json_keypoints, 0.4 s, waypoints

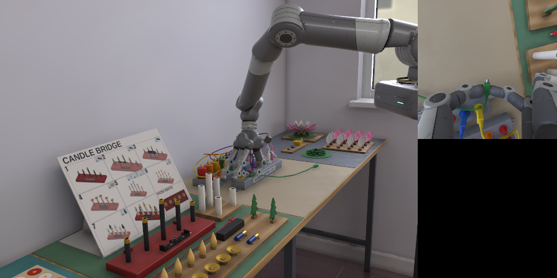R 512 -303 62, 6 25 -97, 82 54 19, 7, tips 0 -17 157, 30 105 172, 0 14 160, -30 99 174. Base. Camera 798 1182 570, -9 -97 -23, -99 10 -4
{"arm": {"points": [504.7, -332.2, 177.7, 501.3, -309.9, 59.0, 523.7, -295.3, 64.2], "thumb": [0.0, -16.8, 157.1], "index": [30.3, 105.4, 172.0], "middle": [0.0, 13.7, 159.6], "ring": [-30.3, 99.3, 174.2]}, "base": [0.0, 0.0, 0.000]}

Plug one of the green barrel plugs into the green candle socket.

{"arm": {"points": [511.6, -346.6, 159.7, 510.2, -320.3, 42.2, 525.9, -308.6, 46.3], "thumb": [0.0, -13.2, 155.7], "index": [30.3, 108.6, 170.1], "middle": [0.0, 6.7, 156.3], "ring": [-30.3, 94.3, 176.2]}}
